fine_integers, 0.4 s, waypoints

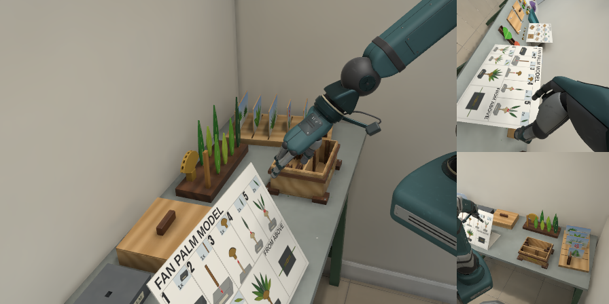R 274 363 302, 42 0 -91, 0 100 0, 47, tips 15 4 125, 16 89 126, 6 43 74. Base. Camera -359 939 833, 72 -48 -50, -58 -82 -5
27450,36298,30168,-22,27055,-64,4686,1537,417,12458,1562,8902,12589,606,4305,7444,0,0,0

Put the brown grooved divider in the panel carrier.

27397,36334,30171,-15,27064,-58,4649,1529,454,12482,1565,8921,12588,604,4395,7432,-11,0,-153
